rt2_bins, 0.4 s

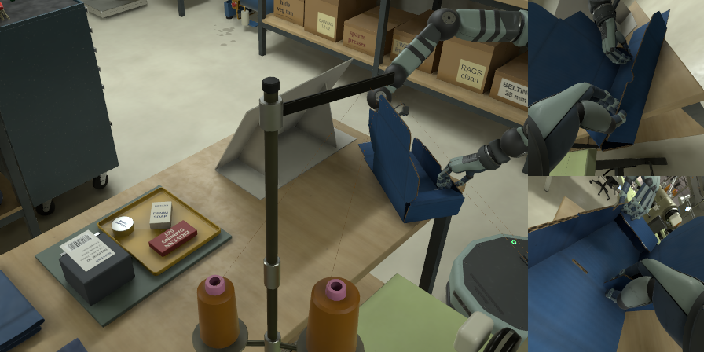R 584 -102 834, -3 4 -100, 12 99 3, 0, tips 13 35 103, 18 45 105, 4 45 104, -10 46 102. L 499 81 883, 6 -4 -100, -78 62 -8, 2, tips 16 -38 100, 16 -51 104, 4 -54 103, -10 -73 102. Base. Camera 1305 1029 1808, -23 -76 -61, -96 30 -1

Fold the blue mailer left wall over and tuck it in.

0 128 128 128 128 128 128 255 128 128 128 128 128 128 128 128 128 128 128 128 129 128 128 128 127 123 88 126 153 132 128 110 130 128 114 129 128 129 128 128 128 128
